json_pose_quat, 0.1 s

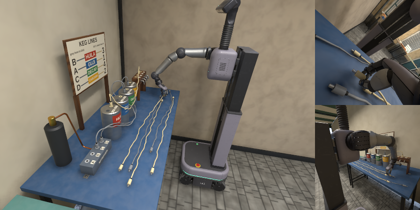R 460 -114 43, 0 -1 -100, -97 26 0, 9, tips 12 27 104, 20 50 106, 5 48 105, -8 35 48. Base. Camera 291 1314 726, 14 -87 -48, -98 -18 5
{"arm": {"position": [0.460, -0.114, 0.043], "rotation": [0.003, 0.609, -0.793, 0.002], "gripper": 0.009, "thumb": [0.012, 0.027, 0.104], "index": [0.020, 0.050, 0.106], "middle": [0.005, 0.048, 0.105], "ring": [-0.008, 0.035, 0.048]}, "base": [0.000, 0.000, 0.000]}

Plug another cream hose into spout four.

{"arm": {"position": [0.452, -0.095, 0.091], "rotation": [-0.011, 0.531, -0.844, 0.070], "gripper": 0.000, "thumb": [0.014, 0.039, 0.101], "index": [0.019, 0.043, 0.103], "middle": [0.005, 0.043, 0.102], "ring": [-0.008, 0.036, 0.047]}}
